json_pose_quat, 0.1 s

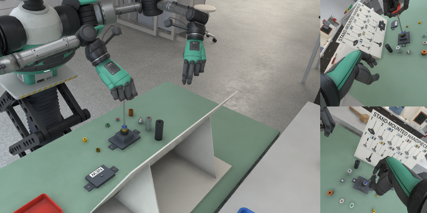R 502 15 171, -1 22 -98, 100 0 -1, 1, tips 17 34 106, 19 59 107, 6 43 74, -9 40 66, -21 39 60. L 564 263 176, 1 -1 -100, -58 81 -1, 27, tips 15 -26 124, 24 -68 126, 7 -67 125, -10 -40 66, -22 -39 60. Base. Camera 1066 -528 656, -51 66 -55, 76 64 6
{"right": {"position": [0.502, 0.015, 0.171], "rotation": [0.081, -0.702, -0.703, -0.073], "gripper": 0.001, "thumb": [0.017, 0.034, 0.106], "index": [0.019, 0.059, 0.107], "middle": [0.006, 0.043, 0.074], "ring": [-0.009, 0.040, 0.066], "little": [-0.021, 0.039, 0.060]}, "left": {"position": [0.564, 0.263, 0.176], "rotation": [0.001, -0.307, 0.952, -0.005], "gripper": 0.027, "thumb": [0.015, -0.026, 0.124], "index": [0.024, -0.068, 0.126], "middle": [0.007, -0.067, 0.125], "ring": [-0.010, -0.040, 0.066], "little": [-0.022, -0.039, 0.060]}, "base": [0.000, 0.000, 0.000]}

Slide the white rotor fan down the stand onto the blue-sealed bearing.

{"right": {"position": [0.502, 0.014, 0.158], "rotation": [0.083, -0.703, -0.703, -0.070], "thumb": [0.017, 0.036, 0.106], "index": [0.018, 0.058, 0.108]}, "left": {"position": [0.565, 0.263, 0.175], "rotation": [0.000, -0.307, 0.952, -0.004], "thumb": [0.015, -0.026, 0.125], "little": [-0.021, -0.039, 0.060]}}
